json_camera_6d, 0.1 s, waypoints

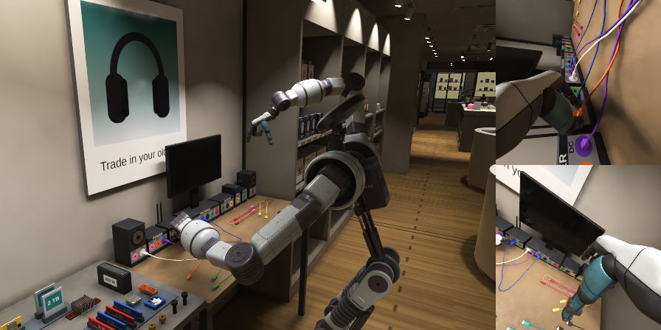R 64 -135 1931, -1 97 24, -86 -13 49, 85, tips 21 -14 152, 22 129 153, 8 55 93. L -371 363 1780, -64 53 56, -46 32 -83, 6, tips 18 -39 152, 24 -77 155, 9 -56 80. Base. Camera 835, 1 -97 -24
{"right": {"position": [0.064, -0.135, 1.931], "rotation": [-0.505, 0.201, -0.839, -0.863, -0.127, 0.489], "gripper": 0.085, "thumb": [0.021, -0.014, 0.152], "index": [0.022, 0.129, 0.153], "middle": [0.008, 0.055, 0.093]}, "left": {"position": [-0.371, 0.363, 1.780], "rotation": [0.616, 0.787, -0.037, -0.460, 0.321, -0.828], "gripper": 0.006, "thumb": [0.018, -0.039, 0.152], "index": [0.024, -0.077, 0.155], "middle": [0.009, -0.056, 0.080]}, "base": [0.000, 0.000, 0.000]}

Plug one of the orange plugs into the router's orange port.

{"right": {"position": [0.064, -0.135, 1.930], "rotation": [-0.505, 0.200, -0.839, -0.863, -0.129, 0.489], "gripper": 0.086, "thumb": [0.021, -0.014, 0.152], "index": [0.022, 0.129, 0.153], "middle": [0.008, 0.054, 0.093]}, "left": {"position": [-0.371, 0.363, 1.780], "rotation": [0.616, 0.786, -0.038, -0.461, 0.322, -0.827], "gripper": 0.017, "thumb": [0.021, -0.032, 0.153], "index": [0.023, -0.084, 0.155], "middle": [0.009, -0.055, 0.085]}, "base": [0.000, 0.000, 0.000]}
